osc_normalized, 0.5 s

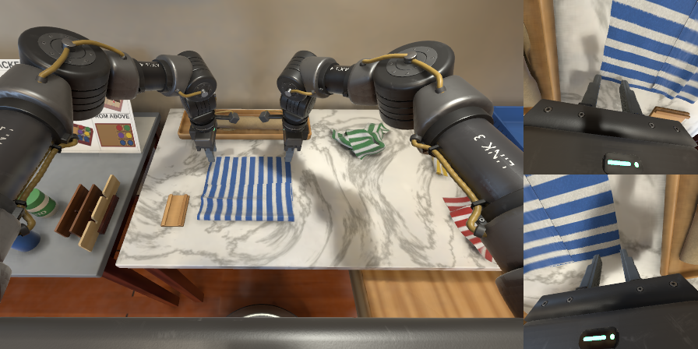R 628 -83 867, 0 4 -100, 100 0 0, 34. L 627 162 867, 1 0 -100, -100 0 -1, 34. Base. Head 0 54. Camera 122 1 1455, 58 0 -81, 0 -100 0

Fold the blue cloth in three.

[-0.013, 0.000, -0.133, -0.044, -0.002, 0.000, 0.38, -0.005, 0.005, -0.133, 0.000, 0.000, 0.000, 0.38, 0.000, 0.000, 0.000, 0.000, 0.000]
